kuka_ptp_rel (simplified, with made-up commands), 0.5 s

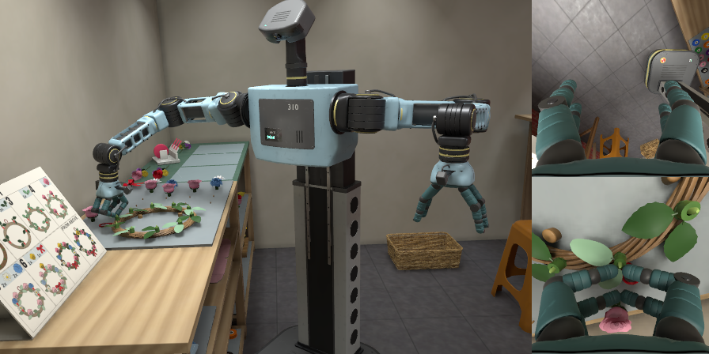R joints 53 89 -73 94 -98 70 173, 395 -533 34, 2 -10 -99, 97 25 0, 3, tips 19 -10 110, 19 10 109, -19 7 108, -19 -7 108. L joints 96 134 -91 130 -91 96 -93, 202 500 159, 0 0 -100, 0 -100 0, 112, tips 19 66 131, 19 -66 131, -19 -66 131, -19 66 131. Torso joints 680. Base. Camera 1173 764 513, -76 -61 -25, -62 79 -5

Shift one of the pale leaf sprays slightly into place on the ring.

R: PTP_REL {A1 2.25, A2 2.39, A3 2.83, A4 6.24, A5 0.43, A6 4.88, A7 -2.85}
R: GRIP(14.5)
R: SET_thumb({thumb_x 0.0, thumb_y -6.9, thumb_z 0.1})
R: SET_index({index_x 0.0, index_y 5.5, index_z 0.8})
R: SET_middle({middle_x 0.0, middle_y 9.2, middle_z 1.4})
R: SET_ring({ring_x 0.0, ring_y -8.3, ring_z 0.3})
